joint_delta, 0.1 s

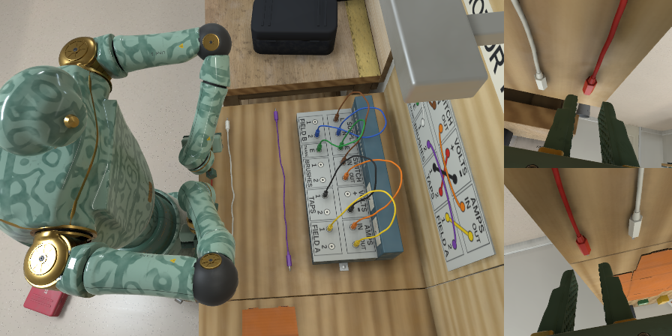R joints 108 14 -130 125 128 -116 59, 319 -216 60, -1 -68 -73, 100 -2 1, 23. L joints 104 8 -128 120 131 -120 62, 318 188 48, 1 70 -71, -100 0 0, 23. Torso joints 283. Base. Camera 513 -391 1109, -5 39 -92, 100 -6 -8

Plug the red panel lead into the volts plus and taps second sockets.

R479487494483501483502500 L501500500501500500500500 B500500500
